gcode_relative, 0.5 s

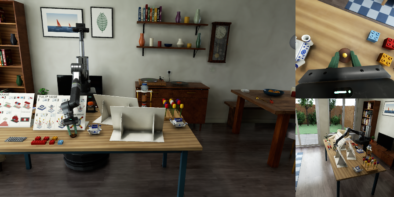R 833 -92 32, 50 17 -85, 31 -95 -1, 35. Base. Camera 2364 22 732, -92 29 -27, 30 95 3

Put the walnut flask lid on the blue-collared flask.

G91 G1 X0.1 Y-0.4 Z0.1 A-0.5 B0.0 C0.0 S6.5
